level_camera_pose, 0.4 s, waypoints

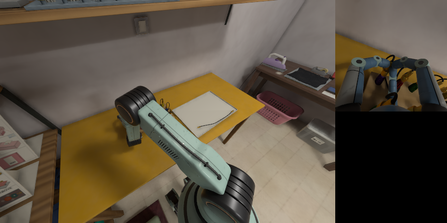R -296 612 534, -40 9 91, 92 4 40, 4, tips 0 -12 132, 7 7 132, -4 7 131. Base. Head -34 49. Camera 713, 0 75 66, 100 0 0
R426653383460509591592504540004t500500500i500500500m500500500 B500500500 E500500

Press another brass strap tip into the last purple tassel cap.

R426655383460510591592505540000t500515490i484488484m514487484
